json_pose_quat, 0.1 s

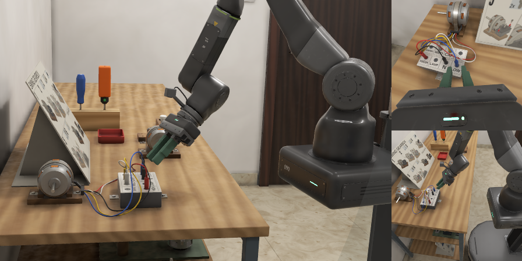R 492 -177 81, 70 12 -70, 16 -99 0, 22. Camera 895 1153 484, -35 -91 -23, -94 35 4
{"arm": {"position": [0.492, -0.177, 0.081], "rotation": [0.033, -0.920, -0.073, -0.385], "gripper": 0.022}}

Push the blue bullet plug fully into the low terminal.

{"arm": {"position": [0.461, -0.182, 0.111], "rotation": [0.032, -0.920, -0.073, -0.384], "gripper": 0.062}}
